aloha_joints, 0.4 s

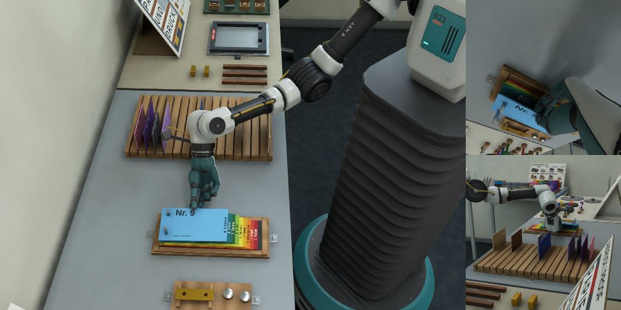R joints 31 12 60 46 -71 125, 618 -221 864, 67 71 -22, -23 -9 -97, 0, tips 14 39 124, 24 53 125, 7 54 125, -10 43 56, -22 42 51. Torso joints 438. Base. Camera 976 411 1853, -41 -54 -74, -79 61 0
[0.538, 0.209, 1.055, 0.798, -1.239, 2.190, 0.00, 0.014, 0.039, 0.124, 0.024, 0.053, 0.125, 0.007, 0.054, 0.125, -0.010, 0.043, 0.056, -0.022, 0.042, 0.051, 0.438, 0.000, 0.000, 0.000]

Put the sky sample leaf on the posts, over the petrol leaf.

[0.563, 0.178, 1.066, 0.658, -1.316, 2.257, 0.04, 0.014, 0.036, 0.124, 0.024, 0.056, 0.125, 0.007, 0.057, 0.125, -0.011, 0.043, 0.055, -0.022, 0.042, 0.050, 0.438, 0.000, 0.000, 0.000]
